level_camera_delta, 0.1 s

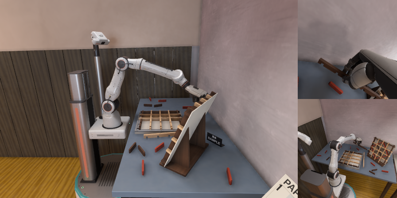R 367 431 1118, 17 98 -8, 82 -18 -54, 4, tips 21 53 176, 34 78 178, 9 79 177, -14 60 80, -31 59 72. Base. Camera 554, -1 29 96, 100 3 0

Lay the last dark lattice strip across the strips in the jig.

R471500499500519502496t503527489i497487495m499488494r500500500l501500500
